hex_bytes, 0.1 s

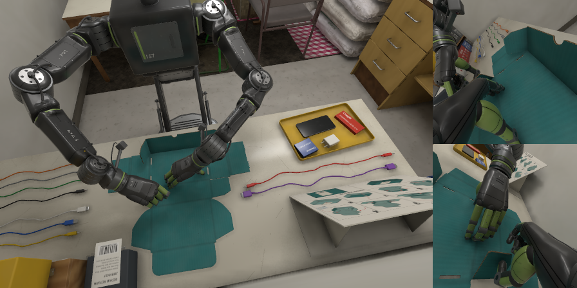R -238 710 232, 13 99 -4, 96 -13 -24, 23, tips 16 20 106, 17 73 106, 6 44 73, -10 40 65, -21 39 59. L -152 743 317, -6 100 -4, 98 6 19, 96, tips 15 18 118, 21 -105 125, 4 -107 124, -13 -107 122, -28 -104 102. Base. Camera 755, -4 85 52, 100 5 0

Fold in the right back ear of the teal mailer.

82285A86B800800800EE88018247F98057E28018008097F28008007F18028027EE80080080080080080005A800800800800800800800800800800800800800800800800800800
